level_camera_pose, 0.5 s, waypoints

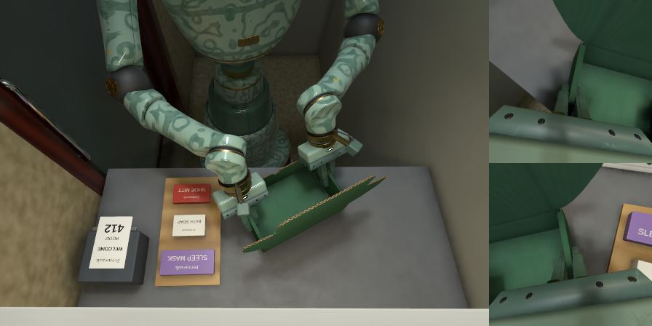R 0 708 182, 23 87 -44, -89 0 -46, 9. L 191 700 291, 23 86 -45, -88 -1 -47, 9. Base. Camera 1597, -2 90 44, 100 2 0
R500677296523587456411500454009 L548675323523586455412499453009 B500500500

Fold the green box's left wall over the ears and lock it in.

R500678296523587456411500454000 L548680322524586456412499452005
